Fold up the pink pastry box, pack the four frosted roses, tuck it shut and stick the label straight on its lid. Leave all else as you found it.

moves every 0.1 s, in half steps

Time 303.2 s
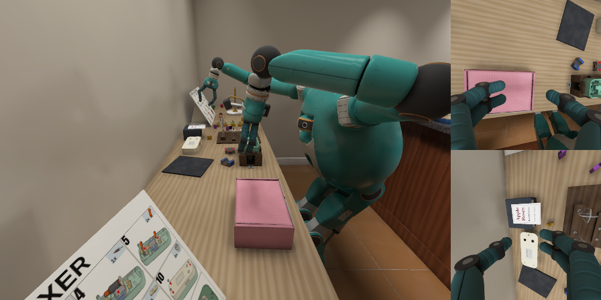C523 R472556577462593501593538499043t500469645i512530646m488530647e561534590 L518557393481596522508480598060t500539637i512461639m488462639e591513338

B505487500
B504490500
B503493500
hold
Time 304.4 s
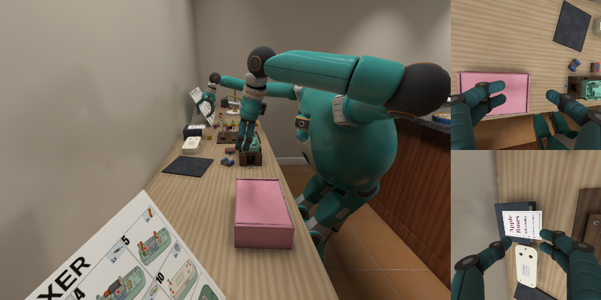C523 R467579579463593500593537501044t500469645i512530646m488530647e559543595 L517557397481596522508480598060t500539637i512461639m488462639e589513343

R494548500
R498516500
hold
R500500500
R500504500
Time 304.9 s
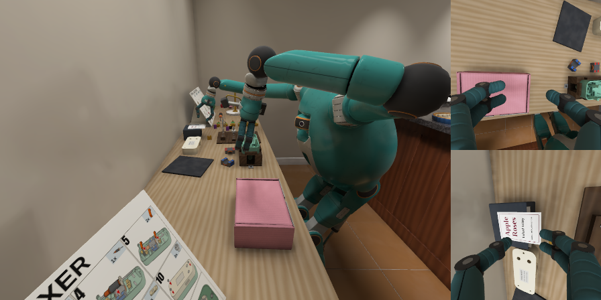C523 R466583580463593500593537501043t500469645i512530646m488530647e559546595 L517557397481596522508480598060t500539637i512461639m488462639e589513343

R500522500
R502542501
R502550501
R498548500
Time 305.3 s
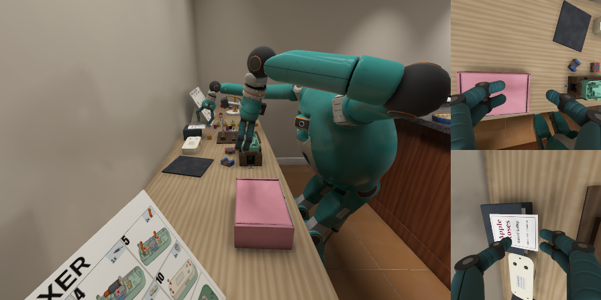C523 R467591580463593500593537501043t500469645i512530646m488530647e560549596 L517557397481596522508480598060t500539637i512461639m488462639e589513343

R490538501
R482526501
R475512500
R475504500
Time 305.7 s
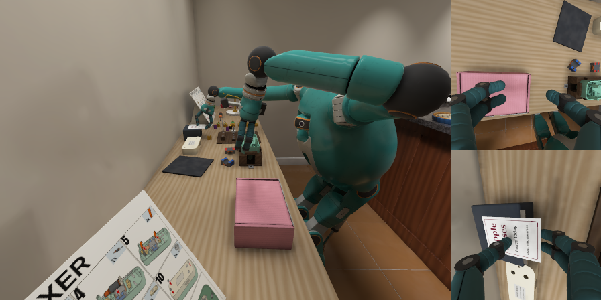C523 R463597580463593500593537501043t500469645i512530646m488530647e558551593 L517557397481596522508480598060t500539637i512461639m488462639e589513343

R484500500
hold
hold
hold
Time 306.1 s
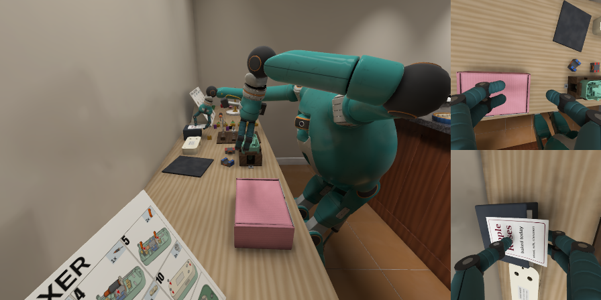C523 R461597580463593500593537501043t500469645i512530646m488530647e556551591 L517557397481596522508480598060t500539637i512461639m488462639e589513343

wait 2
R500500502
hold
R499500502
hold
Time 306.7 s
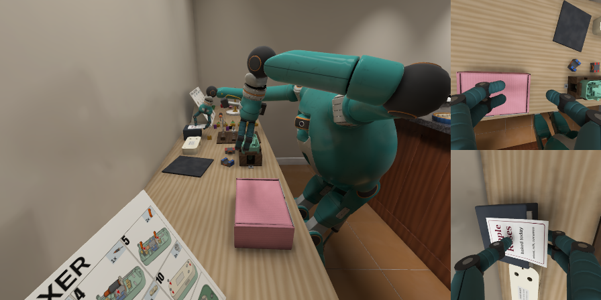C523 R461597580463593500593537501043t500469645i512530646m488530647e556551591 L517557397481596522508480598060t500539637i512461639m488462639e589513343

hold
R504498499t500504500i500496500m500496500
R506498499t500512500i500488500m500488500
R506498500m500488500
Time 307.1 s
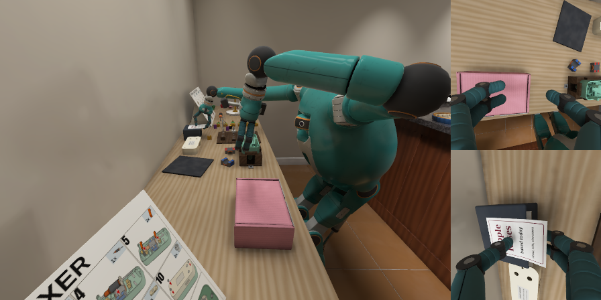C523 R461596580463593500593537501036t500473645i512526647m488526647e557551592 L517557397481596522508480598060t500539637i512461639m488462639e589513343

R506498500t500512500i500488500m500488500
R508496500t500503499i500498499m500498499
R508496500t500502500i500497500m500497500
R506494500t500501500
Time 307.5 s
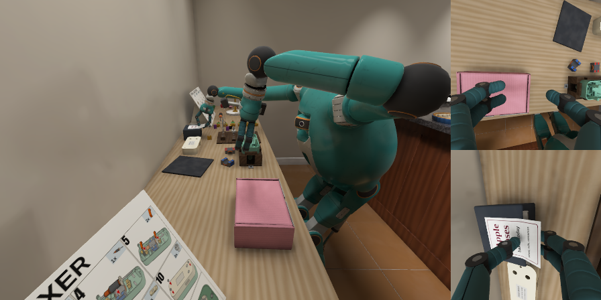C523 R463596580463593500593537501018t500482645i512517646m488517646e558551593 L517557397481596522508480598060t500539637i512461639m488462639e589513343

R506494500t500505499i500496499m500495499
R506494500t500500501i500499500m500499500
R506496500t500503499i500497499m500497499
Rt500500501i500499501m500500501
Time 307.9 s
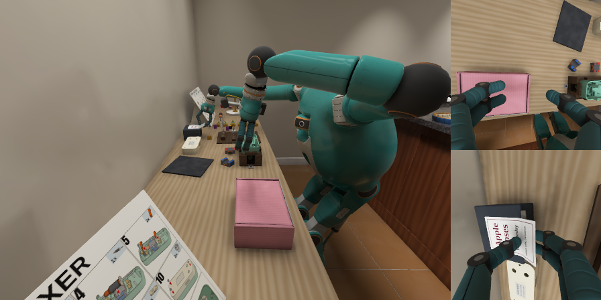C523 R464595580463593500593537501013t500484645i512515646m488514646e559550594 L517557397481596522508480598060t500539637i512461639m488462639e589513343

Rt500502499i500499500m500499500
R500500500t500499501i500501501m500501501
Ri500500501
Rt500503500i500497499m500496499
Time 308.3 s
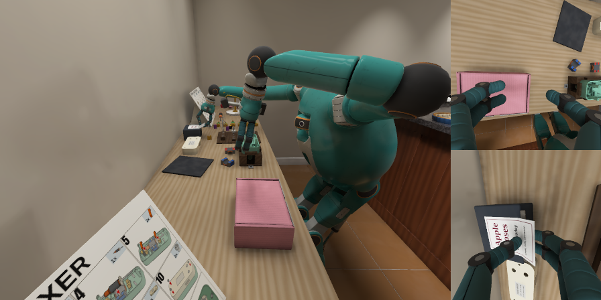C523 R465595580463593500593537501013t500485645i512514647m488514647e559550594 L517557397481596522508480598060t500539637i512461639m488462639e589513343

Rt500506498i500495498
Rm500495498
Rt500505498i500495498m500495498
Rt500505499i500495498m500495498
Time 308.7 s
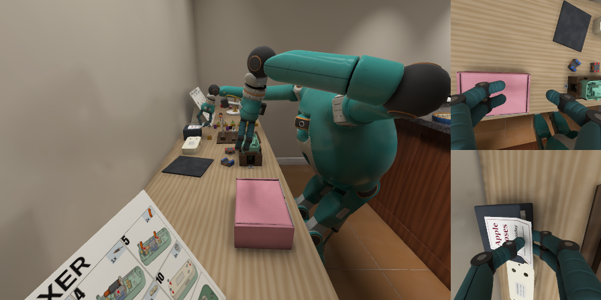C523 R465595580463593500593537501002t500490644i512510645m488509645e559550594 L517557397481596522508480598060t500539637i512461639m488462639e589513343

hold
Ri500496498m500495498
Rt500504499i500496498
hold
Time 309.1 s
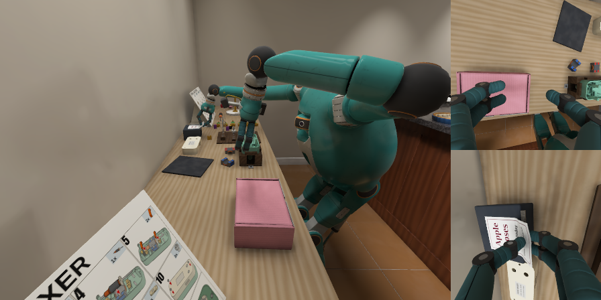C523 R464594580462593500593538501000t500491644i512508644m488507644e559550594 L517557397481596522508480598060t500539637i512461639m488462639e589513343

Rt500505498
hold
hold
R496484501
R492468502
